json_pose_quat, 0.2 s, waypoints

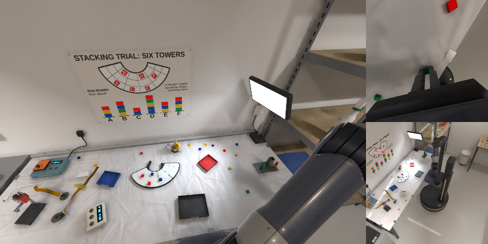R 244 -392 14, 0 -1 -100, -75 -67 0, 14. Base. Head -8 38. Camera 26 140 759, 78 -11 -62, -14 -99 0
{"arm": {"position": [0.244, -0.392, 0.014], "rotation": [0.002, 0.913, -0.408, 0.002], "gripper": 0.014}, "base": [0.000, 0.000, 0.000], "head": [-0.138, 0.662]}

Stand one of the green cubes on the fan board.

{"arm": {"position": [0.244, -0.392, 0.017], "gripper": 0.000}}
